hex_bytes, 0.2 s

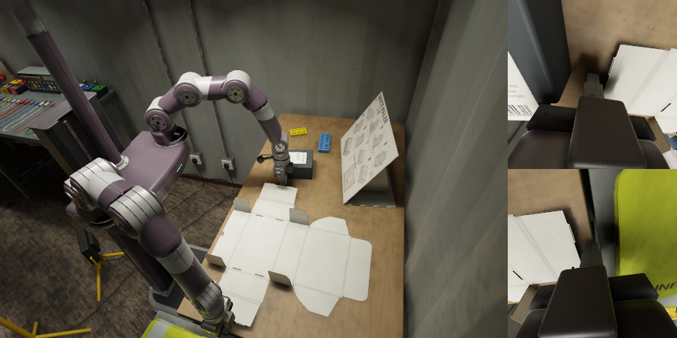R -206 912 310, 1 100 0, -34 0 -94, 0. L 10 913 888, -1 100 0, -34 0 -94, 0. Base. Camera 928, -9 67 73, 99 13 0

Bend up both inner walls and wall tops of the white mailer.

7FD7D47F9800800800F257FF830801800800800FFF800800800
